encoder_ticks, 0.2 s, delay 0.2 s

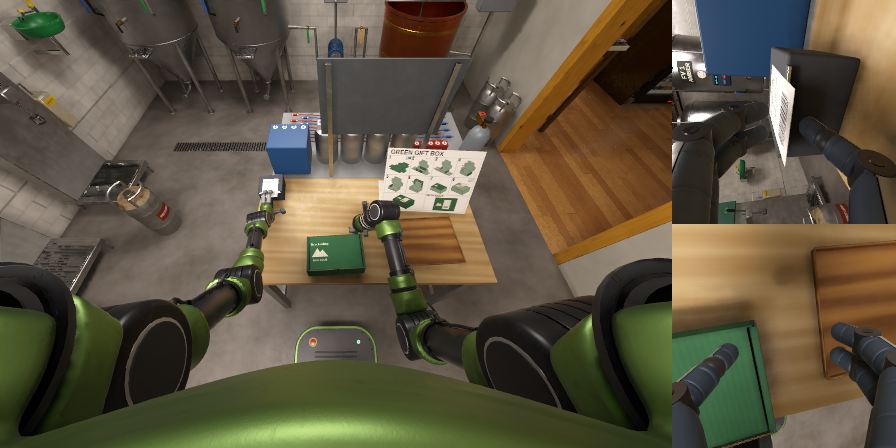R joints -10 3 100 24 -86 96, 529 -133 139, 25 -23 -94, 0 -97 24, 80, tips 0 -49 146, 12 48 146, -12 48 146. L joints 9 21 46 6 -29 -9, 750 313 79, 98 8 -21, -21 -1 -98, 26, tips 0 22 145, 12 -21 146, -12 -21 146. Torso joints 758. Base. Camera 101 0 947, 50 0 -87, -1 -100 0
1933,2079,3188,2323,1069,3136,80,0,-49,146,12,48,146,-12,48,146,2153,2287,2572,2114,1717,1945,26,0,22,145,12,-21,146,-12,-21,146,758,0,0,2048

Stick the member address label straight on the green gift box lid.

1933,2079,3188,2323,1069,3136,79,0,-49,146,12,48,146,-12,48,146,2153,2287,2572,2114,1716,1945,13,0,14,146,12,-15,146,-12,-13,146,758,0,0,2048
